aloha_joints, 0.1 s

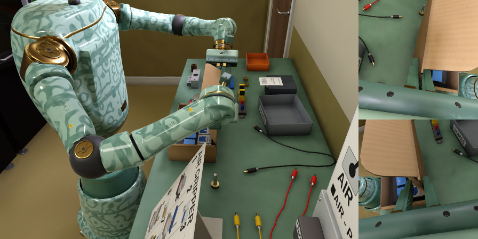R joints 63 48 -48 89 -99 96 -86, 510 -187 174, -4 75 -66, 100 0 -6, 21. L joints 77 29 -68 86 -100 79 -63, 522 11 174, -5 -71 -70, -100 2 5, 2. Torso joints 337. Base. Camera 528 -851 642, -15 80 -58, 99 13 -7
[1.340, 0.501, -1.184, 1.508, -1.745, 1.371, -1.103, 0.02, 1.092, 0.842, -0.837, 1.557, -1.732, 1.671, -1.506, 0.19, 0.337, 0.000, 0.000, 0.000]

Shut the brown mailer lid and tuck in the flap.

[1.342, 0.498, -1.185, 1.507, -1.744, 1.374, -1.101, 0.00, 1.102, 0.858, -0.842, 1.563, -1.741, 1.678, -1.515, 0.18, 0.337, 0.000, 0.000, 0.000]
